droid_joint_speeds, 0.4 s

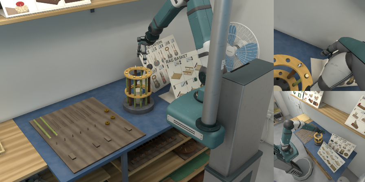R joints 12 22 112 10 12, 612 -92 1137, 3 12 -99, 93 -36 -2, 71, tips 15 -12 123, 15 105 124, 6 43 74. Torso joints 778. Base. Camera -541 906 1764, 67 -56 -48, -65 -76 -2

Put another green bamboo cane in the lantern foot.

[-0.15, -0.17, -0.03, 0.15, -0.20, 0.33, 0.000, 0.003, 0.003, 0.001, -0.013, 0.003, 0.001, 0.001, -0.002, 0.000, 0.000, 0.000, 0.000]
